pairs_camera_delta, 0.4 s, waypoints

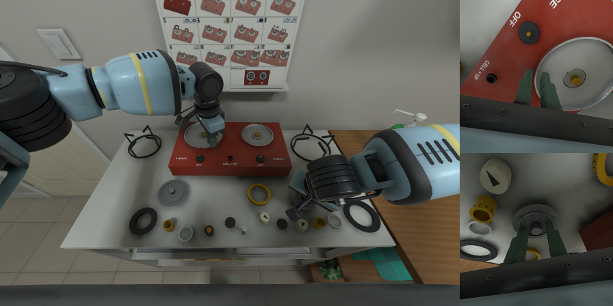R 229 130 471, 21 40 89, -79 -47 39, 29. L -62 -38 532, -1 64 77, -50 -67 55, 14. Base. Head 0 50. Camera 481, 0 -64 -76

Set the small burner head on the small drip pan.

R: position x=+0 y=+1 z=+1 rotation rx=+0.0 ry=+0.3 rz=-0.3 | L: position x=-1 y=-3 z=-3 | base forward=+0 left=+0 turn_left=+0.0 | head pan=+0.0 tilt=-0.1
